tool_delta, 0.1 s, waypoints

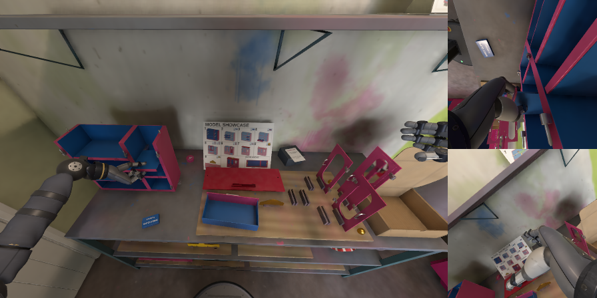R 375 183 223, -77 33 54, 59 4 81, 96, tips 15 -12 123, 21 106 124, 4 106 125, -13 107 122, -28 104 102. L -350 496 434, 70 8 71, -9 -97 20, 0, tips 14 -44 123, 22 -55 125, 6 -58 124, -10 -43 56, -22 -41 51. Base. Camera 1569, 0 68 73, 100 0 0

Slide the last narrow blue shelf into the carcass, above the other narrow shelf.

R500500500t500500500 L505502506500500501501t509470483i498519491m499514493r500500500l500500500 B501500500
